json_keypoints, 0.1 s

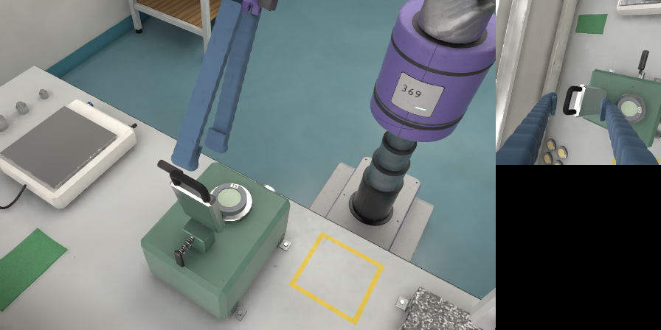R 802 -254 433, 53 1 -85, -84 -13 -53, 102. Camera 1186 84 1005, -54 -34 -78, -55 84 1
{"arm": {"points": [738.0, -255.7, 534.5, 853.0, -246.7, 465.0, 750.4, -262.1, 400.6]}}

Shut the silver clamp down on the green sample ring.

{"arm": {"points": [763.5, -259.5, 529.1, 880.4, -251.7, 462.7, 778.6, -255.2, 395.4]}}
